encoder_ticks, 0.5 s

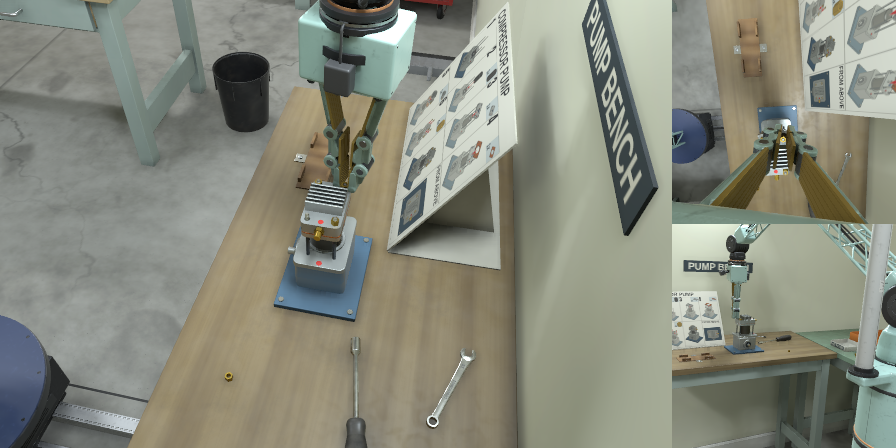R joints -14 50 76 0 54 115, 934 216 187, -1 -1 -100, 98 -20 -1, 9. Torso joints 164. Base. Camera 1027 -374 725, -12 67 -74, 98 20 2
1894,2622,2918,2045,2659,3361,9,164,0,0,2048

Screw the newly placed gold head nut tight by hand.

1896,2620,2922,2048,2649,3492,24,164,0,0,2048
